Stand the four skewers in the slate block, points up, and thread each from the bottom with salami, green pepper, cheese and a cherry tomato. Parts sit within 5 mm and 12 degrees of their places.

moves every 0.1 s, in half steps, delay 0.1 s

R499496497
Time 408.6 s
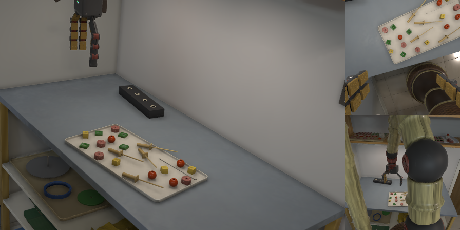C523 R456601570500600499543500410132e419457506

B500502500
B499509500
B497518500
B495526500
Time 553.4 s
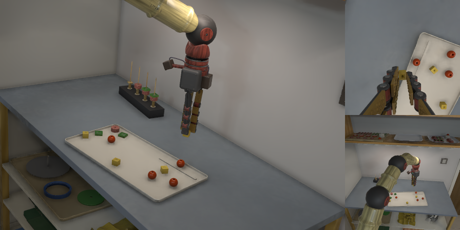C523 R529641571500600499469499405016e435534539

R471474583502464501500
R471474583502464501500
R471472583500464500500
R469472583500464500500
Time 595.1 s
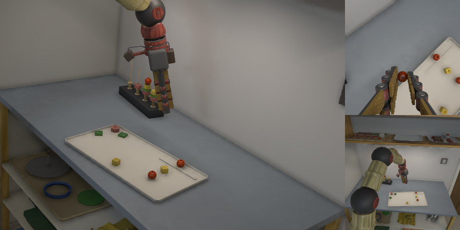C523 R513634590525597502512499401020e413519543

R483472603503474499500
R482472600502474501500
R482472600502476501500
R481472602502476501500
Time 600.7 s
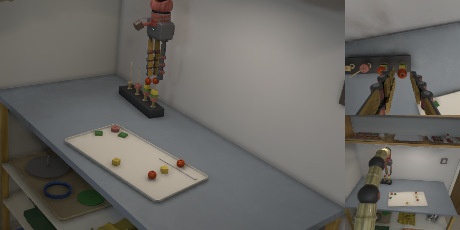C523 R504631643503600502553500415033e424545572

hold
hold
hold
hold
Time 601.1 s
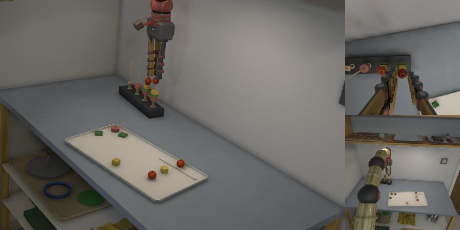C523 R504631643503600502553500415013e424545572

hold
R499500497
R499506497
R499512497
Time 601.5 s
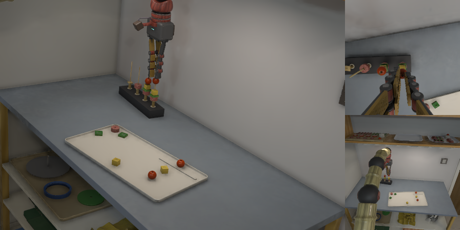C523 R505631643503600502553500415009e424545572

R499516497
R497526497
R497534497
R497534497
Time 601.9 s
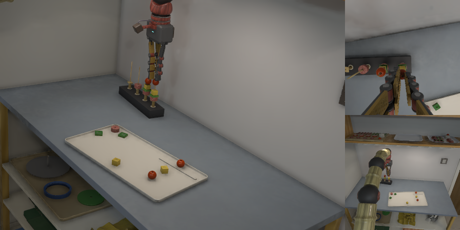C523 R505634643503600502553500415009e425546573

R497530497
R497520497499500502517
R497508497
R497498497
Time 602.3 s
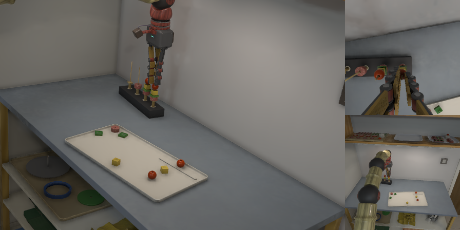C523 R505637644503600502553500415009e425548573

R496492494
R496490494
hold
R499494497
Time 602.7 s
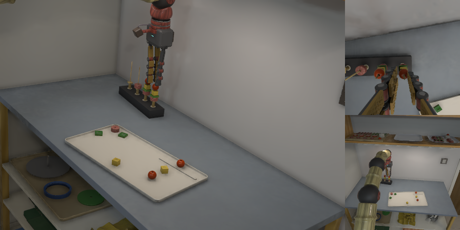C523 R504636643502600502553500415026e425547573

hold
hold
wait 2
R497486497
R497474497
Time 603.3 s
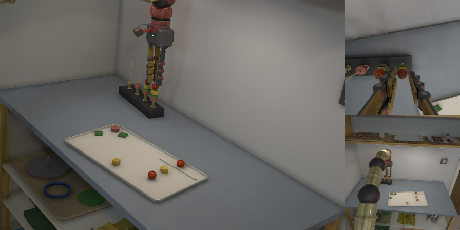C523 R505636643502600502553500415026e425547573

R498458499
R496454505
R486466520
R474484537
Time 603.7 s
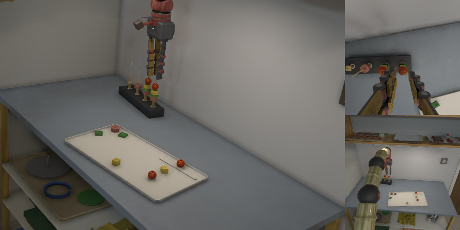C523 R504628644502600502553500415026e424545573

R471496546
R471502545
R481518527
R490534509
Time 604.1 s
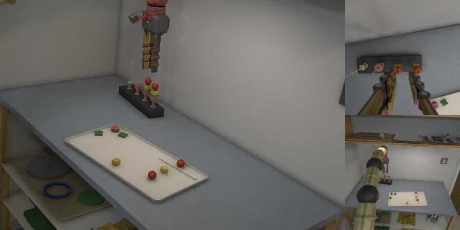C523 R498629654502600501553500415026e422549579

R496534499
R499524497
R499510497
hold
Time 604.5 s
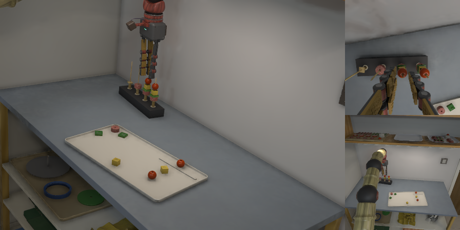C523 R498635655502600501553500415026e423551579

R497496497
R497496497503500499484
hold
R499494497500500500500
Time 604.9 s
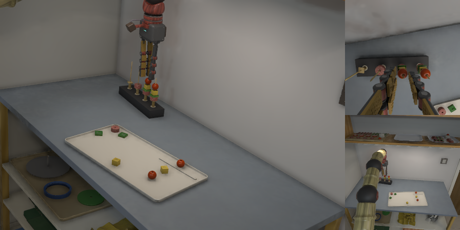C523 R498636655503600502553501415026e422550579

R499494497
hold
hold
hold
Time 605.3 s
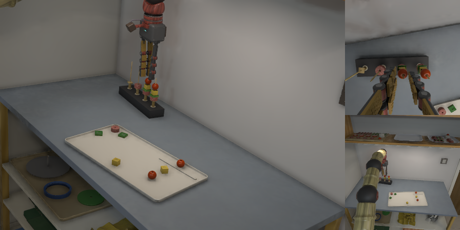C523 R498636655502600502553500415026e422551579

hold
hold
hold
hold
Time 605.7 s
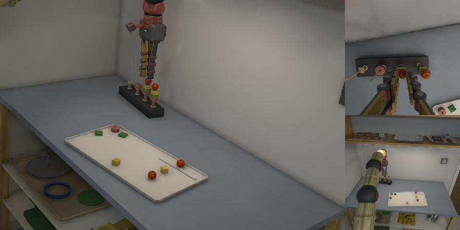C523 R498636655502600502553500415010e422551579

hold
hold
R497502497
R497508497
R494508500
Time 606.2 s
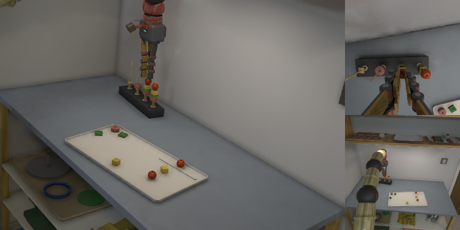C523 R498637655503600502553500415010e422551579

R491506501
R491510501
R494512498
R497508497
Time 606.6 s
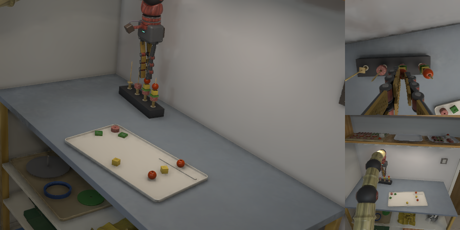C523 R497637656503600502553500415010e422551580

R498500495499500502497
R498494495499500502509
R498488495500500500516
hold
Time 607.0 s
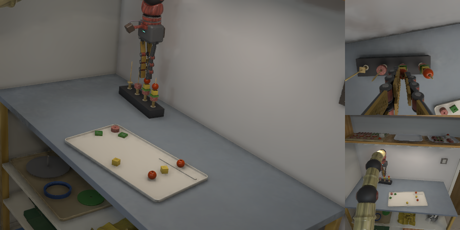C523 R497637656502600502553500415011e422551580

R497490497
hold
hold
hold
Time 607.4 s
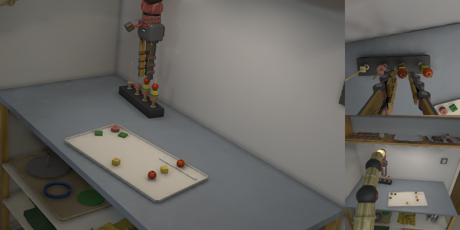C523 R497636656503600502553500415026e422550579

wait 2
R498486495
R492476493
R478470485
R461472474
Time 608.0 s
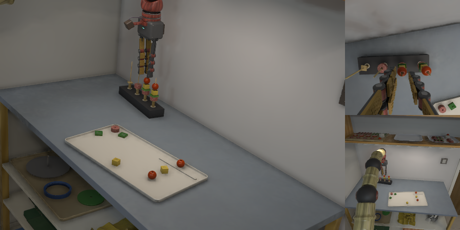C523 R495633655503600502553500415026e420546578

R449474467
R448476464
R456488459499506497500
R467498453498512495510
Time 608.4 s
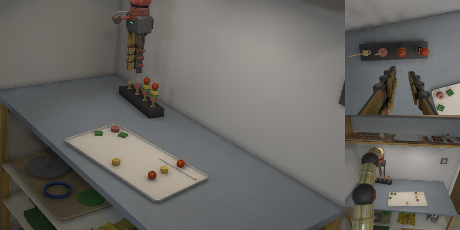C523 R485629647504600502551500414026e412532571

R476512435497518490500
R483524418499524487500
R486534404497524486500
R492536400497522486500
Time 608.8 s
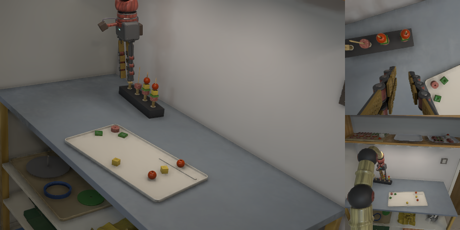C523 R481634631513599499537495407026e405522562

R497540400500524485500
R498542402503526482500
R497542404506526481500
R498540407507524481500
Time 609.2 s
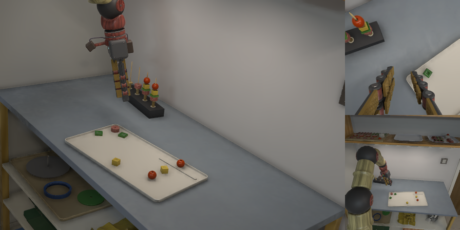C523 R481644611525597498519493402036e400516553

R499534420508520486500
R500526435511516489500
R499516454509510493500
R498508471506506496500
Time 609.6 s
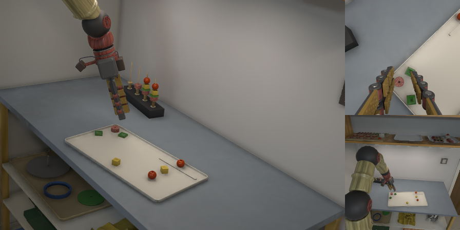C523 R480651597534594502507499400036e397515546

R499502487
hold
hold
hold
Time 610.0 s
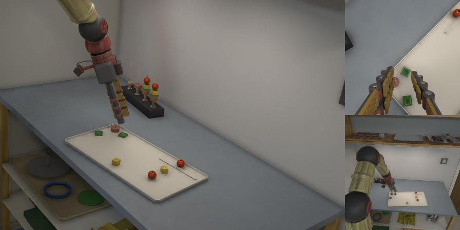C523 R480651595534594502505500400036e397514545

R499504497
R499514497
R499526497500502500500
R499530497
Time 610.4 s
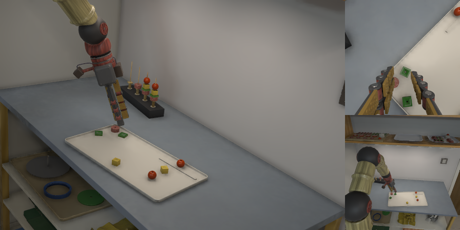C523 R480655595534594501505500400036e398516546

R499524497500500500500
R497516497
R497508490
R496502483
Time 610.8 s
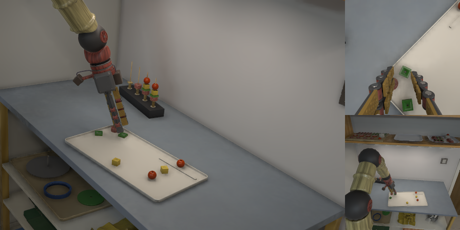C523 R480659595534594502505500400036e400518547

R494502478
R493500476
R494500472
R494500472
